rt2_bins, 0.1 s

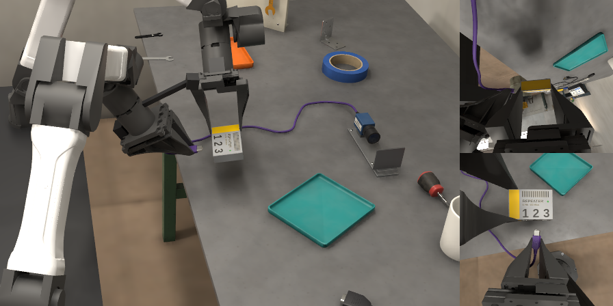R 356 113 891, 56 -4 -83, -26 -96 -13, 14. L 432 144 909, -2 -71 -70, 97 -19 17, 54. Camera 128 -989 1716, 22 77 -59, 97 -23 6

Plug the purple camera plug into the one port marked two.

0 128 128 128 128 128 128 223 128 128 128 128 128 128 105
